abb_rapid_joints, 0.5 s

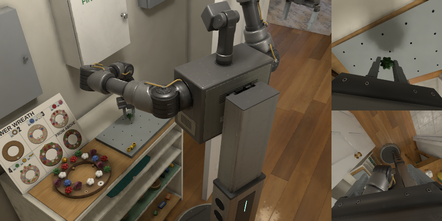R joints 158 -14 34 120 76 93 -162, 30 -373 1486, 2 11 -99, -100 -7 -2, 110. L joints 88 26 -108 96 -71 -4 145, 521 205 937, 0 0 -100, -25 -97 0, 33. Torso joints 841. Base. Camera -736 764 2031, 67 -42 -62, -55 -83 -3
T_ROB_R: MoveAbsJ [158.1,-14.1,33.8,119.5,76.0,93.3,-161.6], vmax, fine, tool0;
T_ROB_R: g_MoveTo 110.0;
T_ROB_L: MoveAbsJ [87.6,26.5,-108.5,95.6,-70.8,-4.2,144.6], vmax, fine, tool0;
T_ROB_L: g_MoveTo 33.2;
Set_torso [840.5];
Set_base [0.0,0.0,0.0];

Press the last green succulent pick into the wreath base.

T_ROB_R: MoveAbsJ [158.9,-14.6,35.0,119.2,76.0,93.6,-160.4], vmax, fine, tool0;
T_ROB_L: MoveAbsJ [91.3,44.4,-109.5,115.5,-73.0,-7.0,145.7], vmax, fine, tool0;
T_ROB_L: g_MoveTo 0.4;
Set_torso [839.2];
Set_base [-0.1,0.0,0.0];
